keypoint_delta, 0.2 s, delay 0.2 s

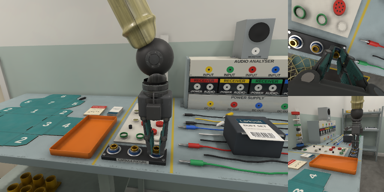R 26 271 400, 1 100 -1, 98 -1 -18, 18. Base. Camera 316, -1 31 95, 100 3 0

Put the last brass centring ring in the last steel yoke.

R500502500505501500496501501 B500500500
